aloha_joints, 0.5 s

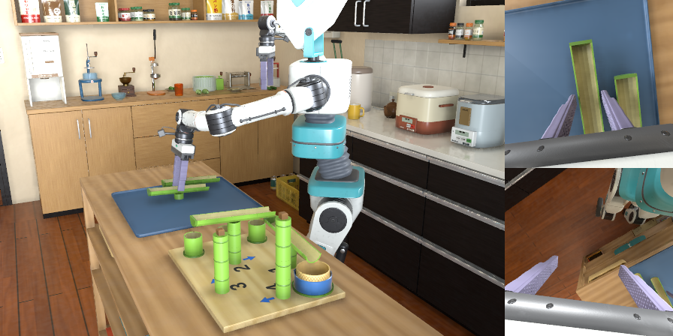R joints 146 63 -106 121 -51 106 -120, 299 -270 374, 0 0 -100, 0 100 0, 128. L joints 76 35 -88 86 -111 84 92, 542 208 55, 13 11 -99, 63 -78 -1, 53. Torso joints 386. Base. Camera -137 1858 656, 22 -93 -29, -97 -23 -1
[1.330, 0.604, -1.536, 1.497, -1.934, 1.464, 1.597, 0.41, 2.540, 1.102, -1.853, 2.114, -0.893, 1.852, -2.094, 1.00, 0.386, 0.000, 0.000, 0.000]

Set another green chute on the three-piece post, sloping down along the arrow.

[1.306, 0.597, -1.545, 1.479, -1.952, 1.437, 1.596, 0.27, 2.540, 1.102, -1.853, 2.114, -0.892, 1.852, -2.094, 1.00, 0.386, 0.000, 0.000, 0.000]
